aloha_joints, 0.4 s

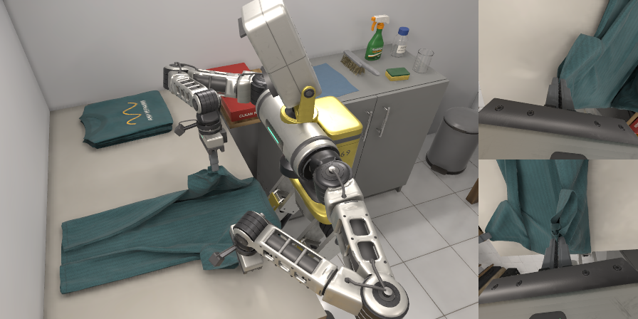R joints 90 36 -70 134 -78 92 100, 272 -61 962, 0 21 -98, 0 -98 -21, 4. L joints 75 80 -74 139 -83 80 58, 287 224 881, 0 -26 -97, 0 -97 26, 3. Torso joints 330. Base. Camera 472 742 1748, -24 -69 -68, -94 33 -1
[1.303, 1.402, -1.290, 2.426, -1.452, 1.392, 1.007, 0.02, 1.574, 0.626, -1.226, 2.342, -1.358, 1.609, 1.744, 0.04, 0.330, 0.000, 0.000, 0.000]

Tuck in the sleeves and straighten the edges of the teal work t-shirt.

[1.303, 1.402, -1.291, 2.426, -1.452, 1.391, 1.007, 0.00, 1.559, 0.587, -1.251, 2.336, -1.402, 1.589, 1.768, 0.06, 0.330, 0.000, 0.000, 0.000]
